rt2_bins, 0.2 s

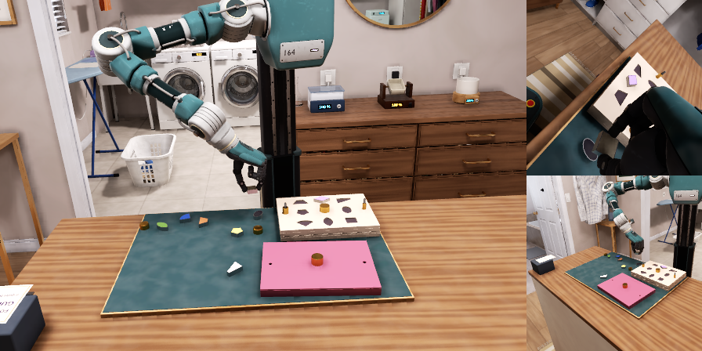R 302 -201 983, 0 0 -100, 7 100 0, 12, tips 15 26 124, 15 63 125, 6 45 63, -10 42 56, -22 42 51. Base. Camera 1406 -462 1495, -89 24 -39, 27 96 -4

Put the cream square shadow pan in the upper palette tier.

0 150 154 130 128 129 122 255 128 128 128 128 128 128 128 128 128 128 128 128 128 128 128 128 128 128
